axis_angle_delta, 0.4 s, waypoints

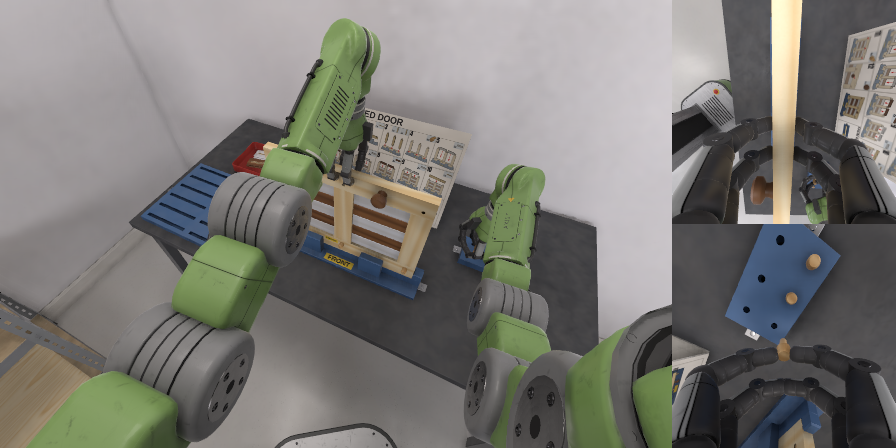R 533 -450 802, 2 9 -100, -100 3 -1, 8, tips 18 -12 130, 18 12 131, -18 5 130, -18 -5 130. L 618 -114 1055, 0 0 -100, 82 -57 0, 15, tips 18 15 145, 18 -16 146, -18 -16 146, -18 15 146. Base. Head -9 52. Camera 111 -15 1529, 61 -9 -79, -15 -99 0

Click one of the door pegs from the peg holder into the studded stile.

right position: -12.0 9.7 5.7; rotation: -0.98 -0.08 0.19 26.8; gripper: 0.0; thumb: 0.0 1.9 -1.4; index: 0.0 -2.9 -2.3; middle: 0.0 -2.8 -2.4; ring: 0.0 2.8 -2.4
left position: -0.1 0.1 0.0; rotation: -0.71 -0.70 0.04 0.1; gripper: 0.1; thumb: 0.0 -3.1 -1.8; index: 0.0 4.5 -3.2; middle: 0.0 4.5 -3.1; ring: 0.0 -4.3 -3.0
base: 0.0 0.0 0.0
